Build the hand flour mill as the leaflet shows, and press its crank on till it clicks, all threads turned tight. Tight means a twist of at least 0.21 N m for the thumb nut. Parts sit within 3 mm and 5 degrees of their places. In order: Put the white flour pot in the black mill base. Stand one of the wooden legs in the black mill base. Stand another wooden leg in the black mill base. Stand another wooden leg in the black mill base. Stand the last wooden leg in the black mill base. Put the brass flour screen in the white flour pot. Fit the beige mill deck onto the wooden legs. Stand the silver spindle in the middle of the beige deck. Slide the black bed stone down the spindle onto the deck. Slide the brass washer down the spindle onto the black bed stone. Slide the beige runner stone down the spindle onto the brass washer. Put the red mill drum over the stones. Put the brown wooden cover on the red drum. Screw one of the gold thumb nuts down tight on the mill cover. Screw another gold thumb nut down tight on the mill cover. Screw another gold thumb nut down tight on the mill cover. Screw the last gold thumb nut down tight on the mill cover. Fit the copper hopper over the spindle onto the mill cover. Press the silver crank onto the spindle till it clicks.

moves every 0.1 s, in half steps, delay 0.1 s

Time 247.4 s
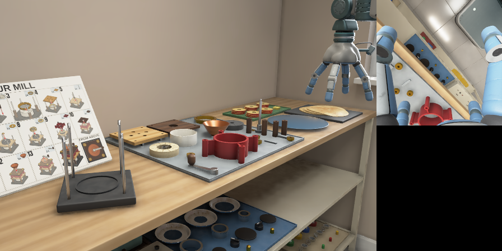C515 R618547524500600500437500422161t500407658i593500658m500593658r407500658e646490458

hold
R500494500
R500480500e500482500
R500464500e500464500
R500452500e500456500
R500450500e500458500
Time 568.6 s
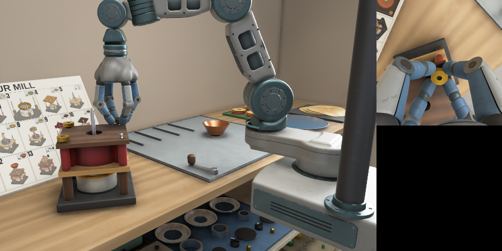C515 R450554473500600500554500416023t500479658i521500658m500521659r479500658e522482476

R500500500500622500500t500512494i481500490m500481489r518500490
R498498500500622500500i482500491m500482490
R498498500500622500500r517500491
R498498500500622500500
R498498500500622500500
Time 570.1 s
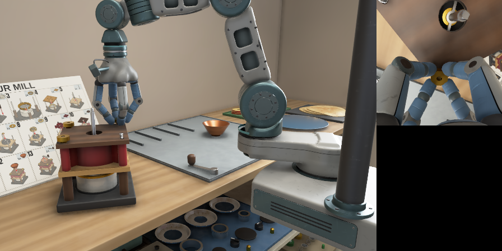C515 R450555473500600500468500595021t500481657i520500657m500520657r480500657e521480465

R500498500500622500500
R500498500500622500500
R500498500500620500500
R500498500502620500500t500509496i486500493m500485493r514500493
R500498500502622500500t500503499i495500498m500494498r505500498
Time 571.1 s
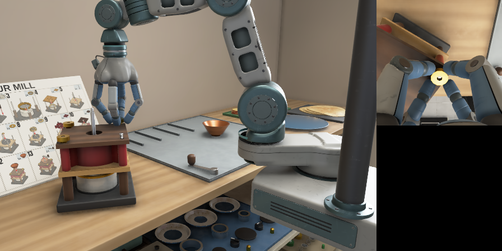C515 R450555473500600500600500498027t500477657i523500657m500523658r477500657e520480457

R500500500500494500500r499500500
R500500500500454500500t500499500i501500500r499500500
R500500500500408500500
R500500502500384500500t500499500
R500500502500380500500
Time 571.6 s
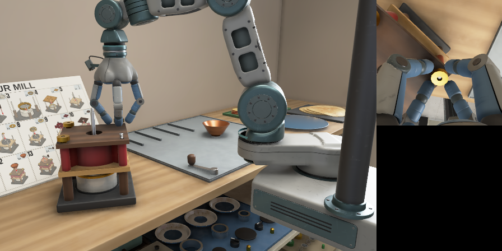C515 R450555473500600500595500531033t500474657i526500658m500526658r474500657e520480458

R502500500500378500500
R502500500500378500500
R500498500500378500500
R500498500500380500500
R500500500498380500500
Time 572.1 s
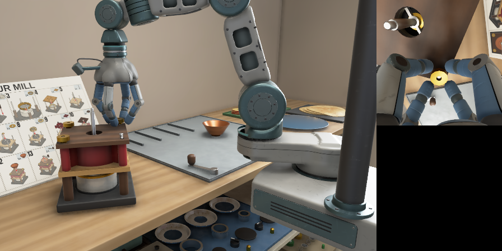C515 R450555473500600500513500599034t500474657i526500658m500526658r474500657e521479463

R500500500498378500500
R500500502500378500500
R500500500500380500500
R500500500500380500500
R500500500500378500500
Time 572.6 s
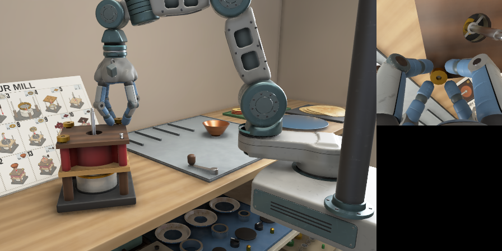C515 R450555473500600500416500555034t500474657i526500658m500526658r474500657e521480467

R500500500500378500500
R500500500500380500500
R500500500500380500500
R502500500500378500500
R500500500500378500500
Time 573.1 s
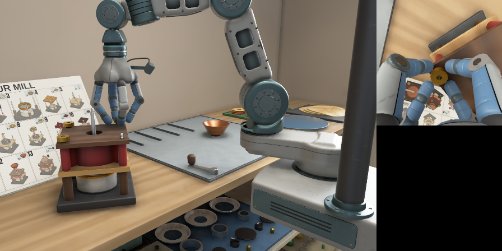C515 R450555473500600500415500448034t500474657i526500658m500526658r474500657e522480472

R500498500500380500500
R500500500500380500500
R500500500500378500500
R500500500500378500500
R500500500500380500500t500505500i495500500m500494500r504500500
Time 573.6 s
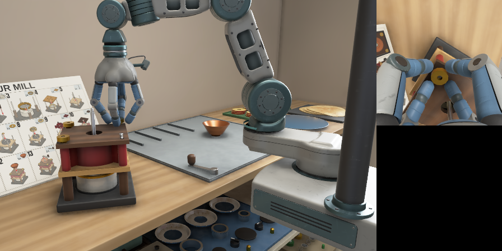C515 R450555473500600500510500401034t500474657i526500658m500526658r474500657e522481475

R500498500500380500500r505500500
R502500500500390500500t500505500i495500500m500494500
R500500502500468500500t500505500i495500500m500494499r505500500
R500500502500562502500t500503500i499500500m500499499r505500500
R500500500500612500500t500501499i498500499m500497498r501500499
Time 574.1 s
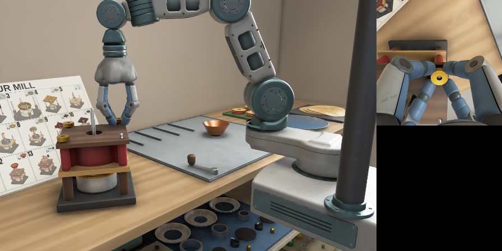C515 R450555473500600500582500443024t500479658i522500658m500521658r478500658e521483477

R500500500500620500500t500504497i492500496m500489495r507500496
R500502500500620500500t500509495i484500492m500482492r514500493
R500500500500622500500t500512494i481500490m500479490r518500491
R500498500500622500500
R500498500500622500500
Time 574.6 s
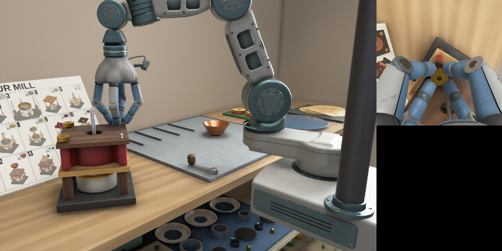C515 R450555473500600500489500401021t500480657i520500657m500520658r480500657e522481474

R500498500500622500500
R500498500500622500500
R498498500500622500500
R498498500500622500500
R500498500500620500500
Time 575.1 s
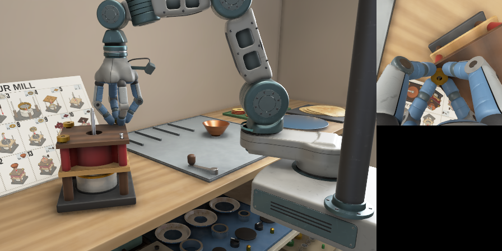C515 R450555473500600500405500468020t500480657i520500657m500519657r481500657e522480471

R500498500500620500500
R498498500500622500500
R498498500500622500500
R498498500500622500500
R498498500500622500500
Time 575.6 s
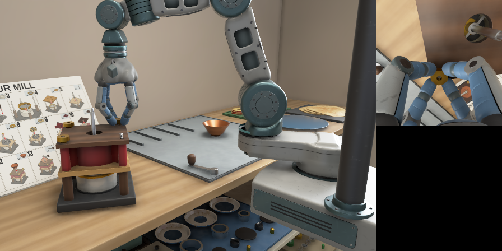C515 R450555473500600500430500571020t500480657i520500657m500519658r480500657e521480467

R498498500500620500500
R498498500500620500500
R498498500500622502500
R498498500500622502500
R498498500500620500500
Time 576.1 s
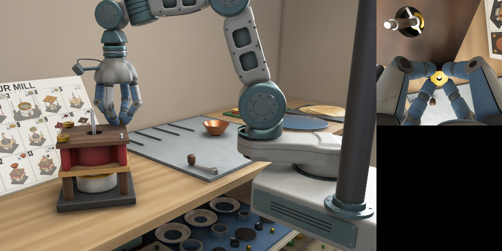C515 R450555473500600500534500594021t500480657i520500657m500520658r480500657e521479462

R498498500500620500500t500509496i486500493m500484492r514500493
R498498500502622500500t500503499i495500498m500494498r505500498
R500498500502610500500t500499500i501500500m500501500r499500500
R500498500500532500500t500497500i503500500m500503500r497500500
R500500502500438500500t500495500i504500500m500504500r495500500
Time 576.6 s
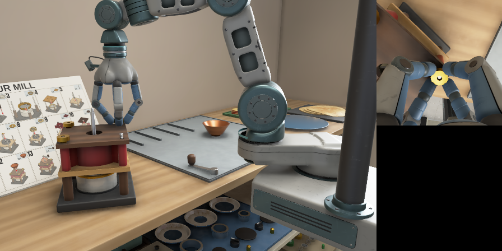C515 R450555473500600500599500513023t500480657i521500657m500521658r479500657e520480457

R500500502500390500500r496500500
R500500500500380500500t500498500
R500500500500378500500m500502500
R500500500500378500500t500499500i501500500m500502499r499500500
R500500500498378500500i501500500
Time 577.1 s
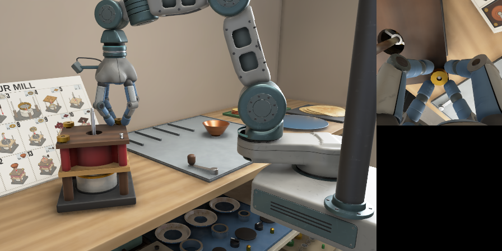C515 R450555473500600500555500583031t500475657i525500657m500525658r475500657e520479461

R500500500498378500500i501500500r499500500
R500500502500378500500i501500500
R500500500500380500500
R500500500500380500500
R502500500500378500500
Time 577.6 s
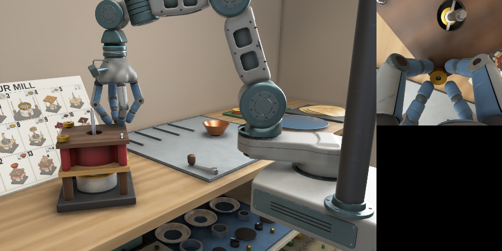C515 R450555473500600500448500586034t500474657i526500657m500526657r474500657e521480465

R502500500500378500500
R500500500500380500500
R500500500500380498500
R500500500500378498500
R500498500500378500500
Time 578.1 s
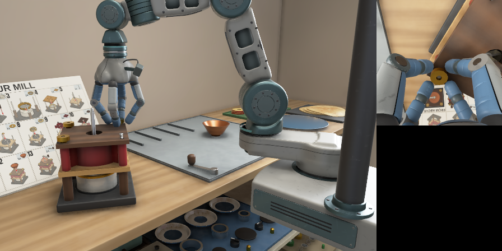C515 R450555473500600500400500490034t500474657i526500657m500526657r474500657e521480470

R500500500500380500500
R500500500500380500500
R500500500500378500500
R502500500500378500500
R500500500500380500500
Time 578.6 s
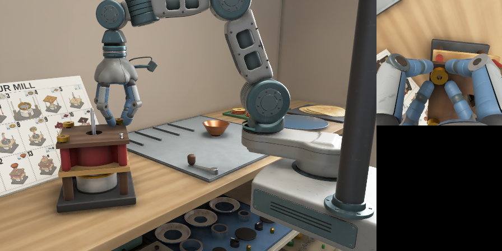C515 R450555473500600500466500406034t500474657i526500657m500526657r474500657e522481473

R500500500500380500500
R500500500500378500500t500504500i495500500m500496500r504500500
R500498500500378500500r505500500
R500498502500384500500i495500500m500495500
R500500500500424500500t500504500i495500500m500495500r505500500
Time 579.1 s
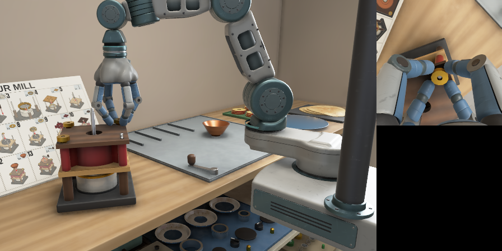C515 R450555473500600500570500429029t500477657i523500658m500524657r476500657e522482476

R500500500500470500500t500504501i495500500m500495500r505500500
Rt500502501i499500500m500501500r501500500
Rt500503498i492500496m500493497r506500497
R500502500500508500500t500507495i485500492m500486493r513500493
R500502500500546500500t500511494i480500489m500480490r519500490
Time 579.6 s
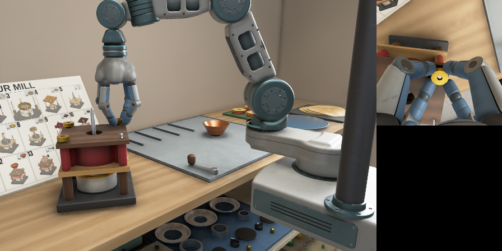C515 R450555473500600500590500457024t500480658i521500658m500522658r479500658e522483477

R500500500500592500500t500510495r518500491
R500500500500616500500t500508496i483500492m500484492r515500492
R500500500500620500500t500509495i482500490m500483491r517500491
R500500500500622500500
R500498500500622500500
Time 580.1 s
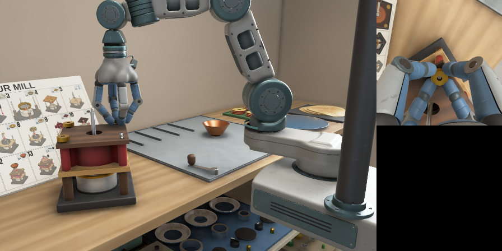C515 R450555473500600500533500406021t500480656i520500657m500520657r480500657e522482475

R500498500500622500500i482500491
R500498500500622500500
R500498500500620500500
R498498500500620500500
R498498500500622500500
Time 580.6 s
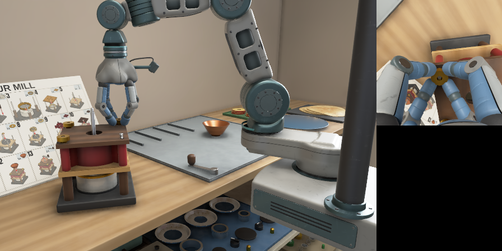C515 R450555473500600500429500430021t500480656i520500657m500520657r481500657e522481472

R498498500500622500500
R498498500500622500500
R498498500500622500500
R498498500500620500500e499500490
R498498500500620500500
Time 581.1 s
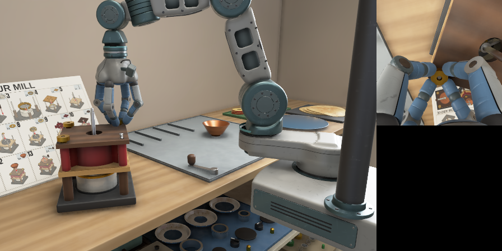C515 R450555473500600500406500534021t500480656i520500657m500520657r480500657e521480468

R498498500500622500500
R498498500500622500500
R498498500500622500500
R498498500500622500500
R498498502502620500500
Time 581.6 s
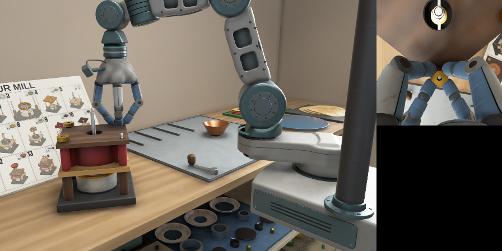C515 R450555473500600500490500599021t500480656i520500657m500520657r480500657e521480464

R498498502502620500500
R498498502500622500500
R500498502500622502500t500507497i485500493m500486493r514500493
R500500500500622500500t500503499i494500498m500495498r505500498
R500498500500610500500t500499500i501500500m500501500r499500500
